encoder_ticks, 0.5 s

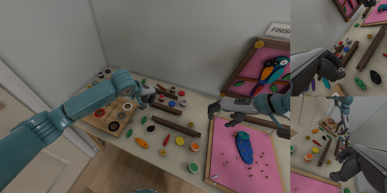R joints 12 52 6 128 75 -83 -19, 402 -290 145, 0 0 -100, 64 77 0, 44, tips 15 17 125, 23 75 125, 6 76 126. L joints 61 18 -61 99 40 -74 24, 516 -12 101, -1 0 -100, -74 67 0, 14, tips 15 -31 124, 24 -59 125, 7 -61 125. Torso joints 262. Base. Head 0 49. Camera 165 0 554, 66 0 -75, 0 -100 0
2181,2644,2119,3500,2905,1104,1834,44,15,17,125,23,75,125,6,76,126,2744,2248,1350,3171,2505,1211,2320,14,15,-31,124,24,-59,125,7,-61,125,262,0,0,2048,2048,2601

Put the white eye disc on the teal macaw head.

2179,2644,2121,3502,2905,1104,1834,44,15,17,125,23,75,125,6,76,126,2744,2249,1350,3174,2504,1210,2322,0,15,-36,124,24,-56,125,7,-59,125,262,-1,0,1889,2047,2601
